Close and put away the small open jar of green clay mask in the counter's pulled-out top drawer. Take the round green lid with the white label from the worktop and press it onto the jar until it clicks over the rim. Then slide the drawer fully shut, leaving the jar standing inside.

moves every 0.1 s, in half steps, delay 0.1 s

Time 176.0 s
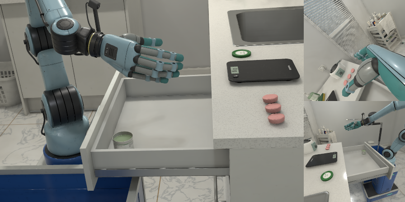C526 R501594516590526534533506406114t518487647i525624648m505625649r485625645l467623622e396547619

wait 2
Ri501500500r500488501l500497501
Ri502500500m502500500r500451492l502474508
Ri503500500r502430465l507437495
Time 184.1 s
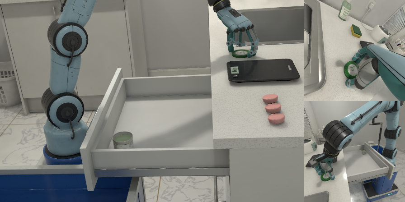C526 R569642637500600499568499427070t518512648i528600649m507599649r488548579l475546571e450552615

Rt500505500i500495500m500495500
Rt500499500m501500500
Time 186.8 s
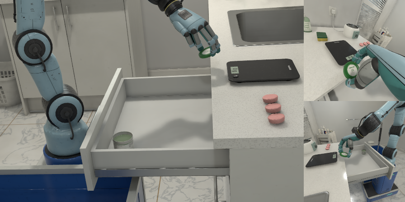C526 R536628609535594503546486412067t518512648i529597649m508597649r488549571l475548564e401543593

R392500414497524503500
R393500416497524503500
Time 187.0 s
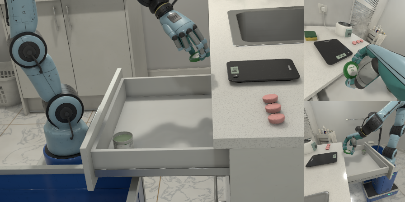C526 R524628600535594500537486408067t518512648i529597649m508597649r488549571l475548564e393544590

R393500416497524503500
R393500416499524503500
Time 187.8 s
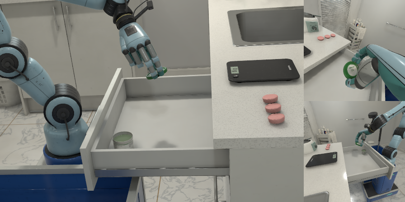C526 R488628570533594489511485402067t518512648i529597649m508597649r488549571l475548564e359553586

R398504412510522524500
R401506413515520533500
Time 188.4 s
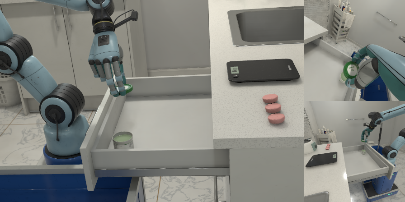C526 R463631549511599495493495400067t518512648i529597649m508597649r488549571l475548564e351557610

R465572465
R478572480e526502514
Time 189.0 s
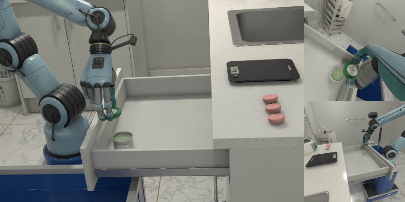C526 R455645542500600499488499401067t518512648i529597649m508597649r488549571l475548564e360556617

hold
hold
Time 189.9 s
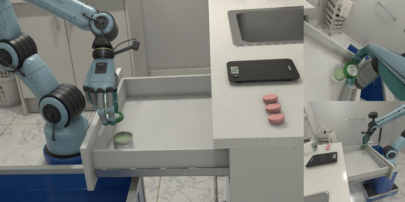C526 R457650543500600499488499401067t518512648i529597649m508597649r488549571l475548564e363555614

R525562504502500499500
R515552501
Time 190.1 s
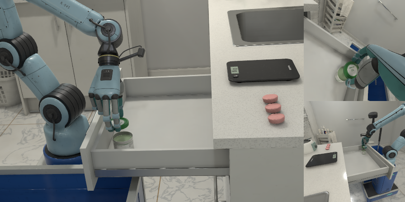C526 R460656543500600499487499401067t518512648i529597649m508597649r488549571l475548564e368553611

R509544501
R504534501
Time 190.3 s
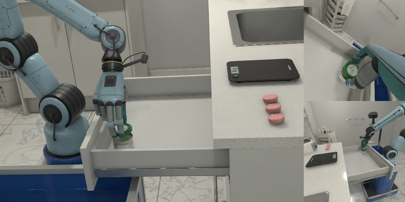C526 R461660543500600499488499401067t518512648i529597649m508597649r488549571l475548564e372552609

R502524499
R500518500
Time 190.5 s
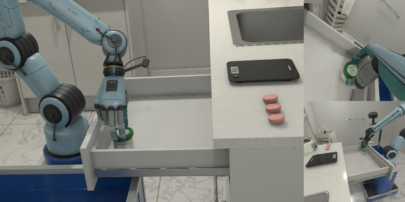C526 R462664543500600500487500401067t518512648i529597649m508597649r488549571l475548564e374552608

R500514500
R500510500
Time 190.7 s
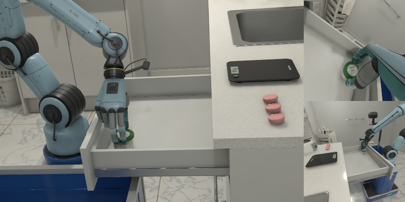C526 R462665543500600500488500401067t518512648i529597649m508597649r488549571l475548564e375552608

hold
hold
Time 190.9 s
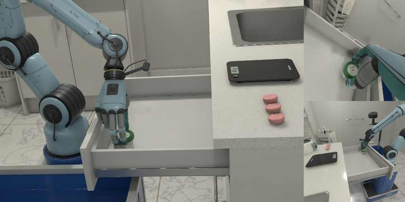C526 R462666543500600500487500401067t518512648i529597649m508597649r488549571l475548564e376552607

R500500500
R500496500
R498496501
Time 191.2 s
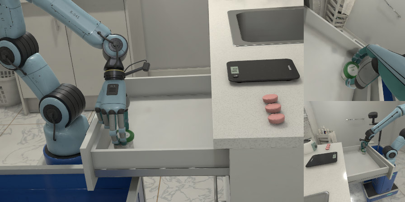C526 R462666543500600500487500401067t518512648i529597649m508597649r488549571l475548564e376552607

hold
R498500501
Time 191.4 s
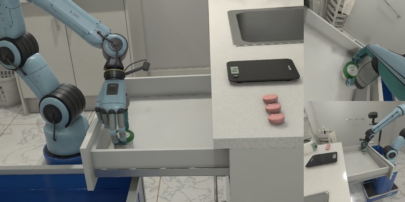C526 R462666543500600500488500401067t518512648i529597649m508597649r488549571l475548564e375552607

R498502501
R498504501
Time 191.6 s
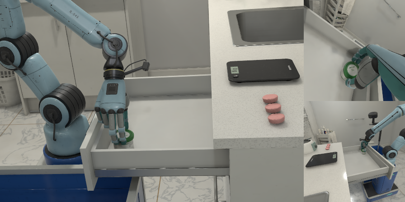C526 R462666543500600500488500401067t518512648i529597649m508597649r488549571l475548564e375552608

R498506501
hold
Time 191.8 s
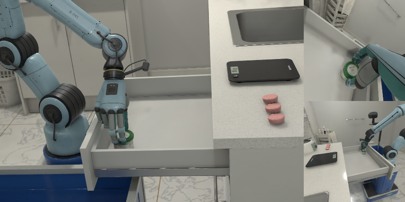C526 R462666543500600500488500401067t518512648i529597649m508597649r488549571l475548564e375552608

hold
hold
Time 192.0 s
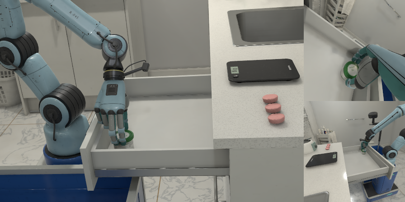C526 R462667543500600500487500401067t518512648i529597649m508597649r488549571l475548564e375552608

Rt500505500i500498500m500498500r500501499
Rt500502500i500499500m500499500r500501500
Rt500499500i500501500m500501500r500499500
Rr500499500
Rt500499500i500501500m500501500
Rt500499500i500501500m500501500
Rt500496500i500503500m500503500
Ri500504500m500504500
Rt500498500i500504500m500504500r500500502l500499502
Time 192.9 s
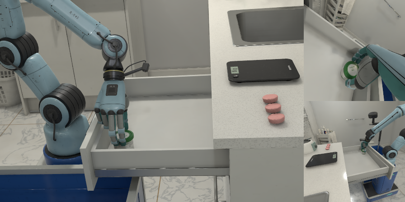C526 R462667543500600500488500401071t518510648i529599649m508599649r488548571l475548564e375552608

Rr500501504l500499504
Rt500501500r500500504l500499505
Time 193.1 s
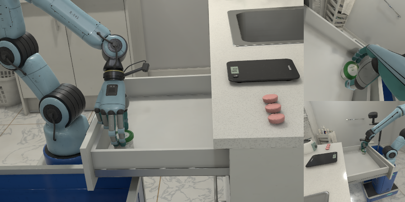C526 R462667543500600500488500401076t518508648i529602649m508602649r488548571l474548564e375552608

R500490500r500501504l501499505
R501480502t500502500i499499500m500498500r500499505
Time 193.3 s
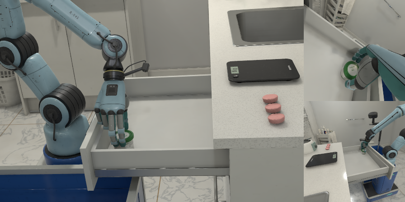C526 R462667543500600500488500401077t518508648i529603649m508602649r488549574l474547567e375552608

R501476502t500503500r500499503
R501478502t500515500i499493500m500493500r500499500l500500499
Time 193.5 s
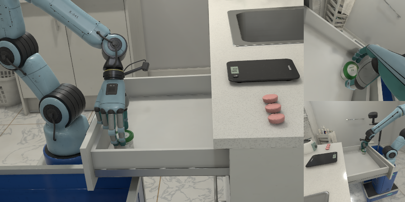C526 R462665544500600500488500401076t518509648i529603649m508602649r488549577l475546570e374552608

Rt500502500i500498500m500499500r500500501l500500501
Rt500509500i500495500m500495500r500500499l500500499
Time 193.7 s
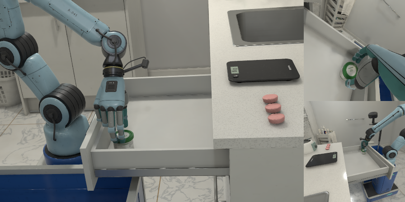C526 R462664544500600500487500401070t518513648i528601649m508600649r488548578l475546570e373552608

R502498499498500501500t500494500i500502500m500502500r500500501l500500501
Rt499500500i500499500m500499500
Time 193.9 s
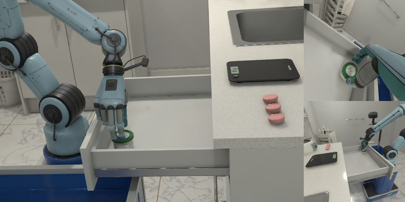C526 R462663544500600500488500401065t518516648i528598649m508598649r488548578l475546571e373552608

Rt500502500i500496500m500496500
Rt500508500i500492500m500492501
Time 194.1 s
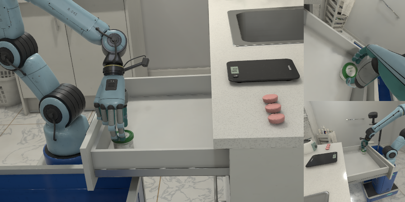C526 R462663544500600499488499401066t518515648i528598649m508598649r488548578l474546571e373552608

Rt500511500i500490500m500489500
Rt500511500i500489500m500489500
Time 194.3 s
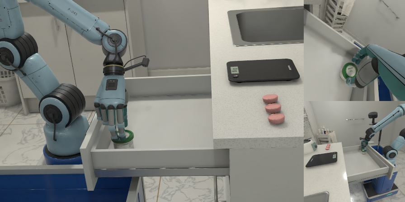C526 R462663544500600499488499401061t518517648i528596649m508595649r488548578l474546571e373552608

Rt500502499i500498499m500498499
Rt501515496i500491498m500492497r500500498l501500498
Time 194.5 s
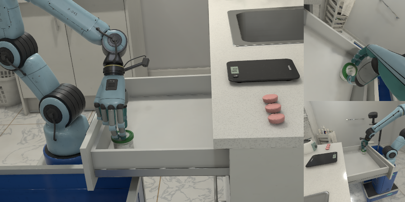C526 R462663544500600499488499401044t518525648i528588650m508587649r488548578l474546571e373552608

Rt500501500i500497500m500498500r500500501l501500500
Rt500501501m500497501r500500501
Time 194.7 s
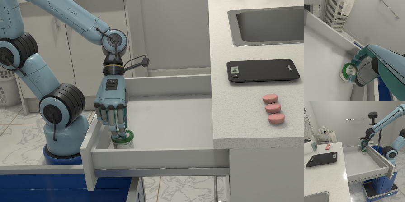C526 R462663544500600499488499401040t518528647i528586649m508585648r488548578l474546571e373552608

Rt500501500i500499500m500499500r500500501
Rt502521495i499490498m499490497r500501497l500501498
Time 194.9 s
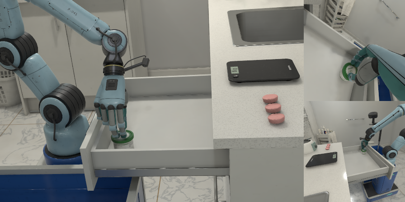C526 R462663544500600499488499401034t518531648i528582649m508583649r488548578l475546571e373552608

Rt500503500i500498500m500499500r499500500l500501500
Rt500509498i500495499m500495499r500500498l500500498
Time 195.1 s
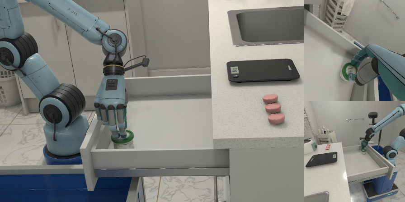C526 R462663544500600499488499401026t519536646i528580648m508580647r488548578l475546570e373552608

Rt499487503i501505501m500505502r500500502l500499501
Rr500500501
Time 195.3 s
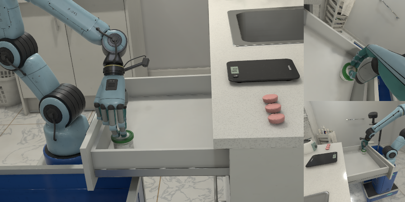C526 R462663544500600499488499401021t519539646i528578648m507578648r488548578l475547570e373552608

hold
hold
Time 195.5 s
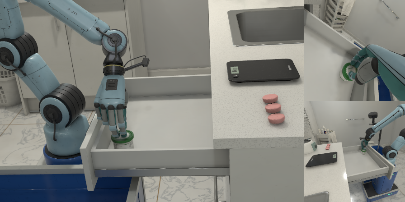C526 R462663544500600499488499401028t518534647i528580649m507580648r488548578l474546570e373552608

hold
hold
R500506500
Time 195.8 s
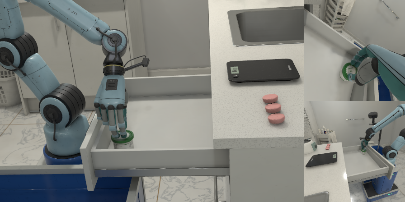C526 R462663544500600499488499401033t518530648i528581649m507581649r488548578l474546570e373552608

R500512500
R500516500
